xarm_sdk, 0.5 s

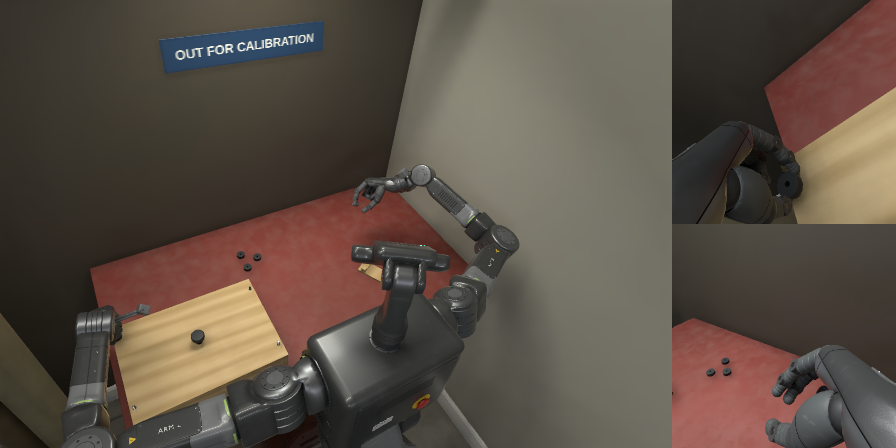R 522 -293 1092, -10 64 -76, 96 25 9, 22, tips 15 28 125, 24 66 125, 6 66 126, -10 41 66, -21 39 60. L 467 497 964, 0 0 -100, -100 -4 0, 5, tips 3 -33 125, 28 -61 125, 7 -45 69, -10 -42 61, -21 -40 55. Base. Camera -318 369 2026, 59 -41 -69, -49 -87 9
right.set_servo_cartesian([521.8, -293.4, 1092.2, 173.4, -40.0, 108.9])
right.set_gripper_position(197)
right.move_thumb(15.0, 28.5, 124.8)
right.move_index(24.1, 65.6, 125.5)
right.move_middle(6.4, 65.9, 125.6)
right.move_ring(-9.9, 40.6, 66.0)
right.move_little(-21.4, 39.2, 59.8)
left.set_servo_cartesian([466.7, 496.6, 964.3, -179.8, 0.2, -87.9])
left.set_gripper_position(44)
left.move_thumb(3.4, -32.9, 124.5)
left.move_index(27.8, -60.9, 125.5)
left.move_middle(6.8, -44.8, 69.2)
left.move_ring(-10.1, -42.2, 61.5)
left.move_little(-21.4, -40.2, 55.2)
base.move(0.0, 0.0, 0.0)

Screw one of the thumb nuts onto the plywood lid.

right.set_servo_cartesian([522.3, -293.1, 1092.0, 173.5, -40.1, 108.9])
right.set_gripper_position(196)
right.move_thumb(14.9, 28.1, 123.9)
right.move_index(24.1, 65.5, 125.5)
right.move_middle(6.5, 66.0, 125.0)
right.move_ring(-9.9, 40.4, 65.4)
right.move_little(-20.8, 39.4, 59.0)
left.set_servo_cartesian([467.3, 497.0, 963.4, -179.8, 0.2, -88.0])
left.set_gripper_position(102)
left.move_thumb(4.2, -27.3, 123.9)
left.move_index(26.3, -67.2, 124.8)
left.move_middle(6.7, -44.9, 68.6)
left.move_ring(-10.1, -42.2, 61.7)
left.move_little(-21.0, -40.2, 55.1)
base.move(0.1, -0.1, 0.0)
